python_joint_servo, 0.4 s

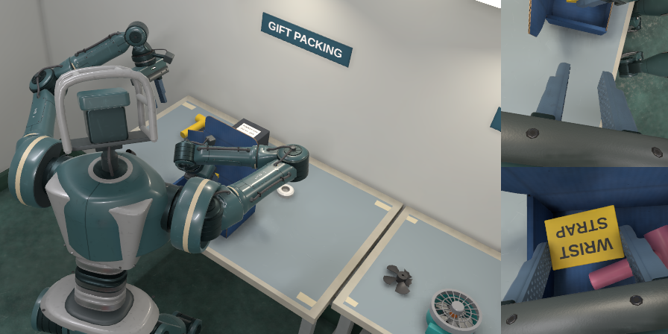R joints 93 34 -99 134 54 -95 111, 402 -108 115, 56 -9 -82, -17 -99 0, 69. L joints 98 26 -63 86 112 -105 -40, 440 59 325, -12 -35 -93, -94 34 0, 30. Torso joints 338. Base. Camera -875 -527 1312, 74 16 -65, 28 -96 9
right.servo_j([1.625, 0.591, -1.732, 2.341, 0.939, -1.657, 1.930])
right.gripper.move(0.069)
left.servo_j([1.714, 0.461, -1.101, 1.500, 1.958, -1.831, -0.705])
left.gripper.move(0.030)
torso.move(0.338)
base.move(0.000, 0.000, 0.000)

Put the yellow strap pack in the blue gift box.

right.servo_j([1.600, 0.600, -1.756, 2.320, 0.897, -1.630, 1.916])
right.gripper.move(0.065)
